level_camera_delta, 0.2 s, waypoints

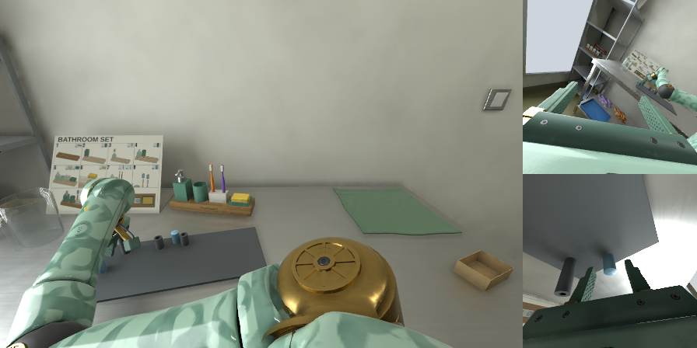R -405 404 406, -41 91 7, -16 0 -99, 52. L -363 253 -388, -54 12 83, 79 -26 55, 110. Base. Head -75 23. Camera 446, 0 38 92, 100 0 0

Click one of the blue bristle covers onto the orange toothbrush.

R499511500500500500500 L500500500 B500500500
